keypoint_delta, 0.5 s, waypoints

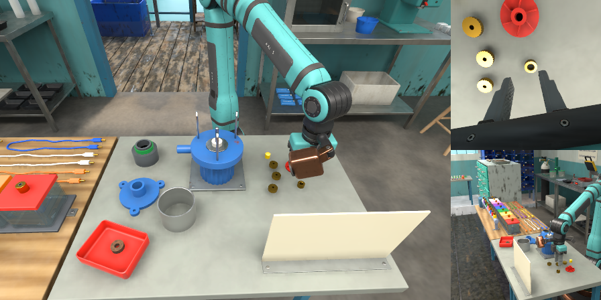R 235 512 495, -1 100 0, 100 1 5, 36. Camera 582, 1 66 75, 100 -2 0

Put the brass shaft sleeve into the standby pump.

R507556499503501500503500499
